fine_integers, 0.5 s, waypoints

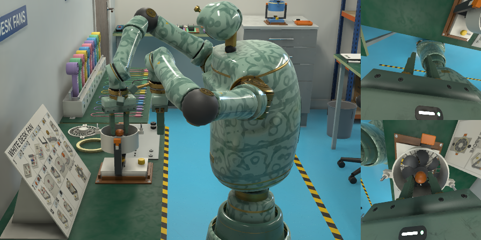R 481 -39 159, 1 0 -100, 97 23 1, 36. L 367 184 242, -1 -1 -100, -18 -98 1, 26. Base. Camera 577 1683 807, -17 -93 -33, -98 17 1
48095,-3857,15929,19403,24599,102,3584,36697,18410,24175,31217,-2852,-111,2612,0,0,0

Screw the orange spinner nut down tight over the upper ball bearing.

48110,-3939,15863,5838,30804,80,3584,36703,18377,24176,31220,-2853,-112,2612,1,3,3
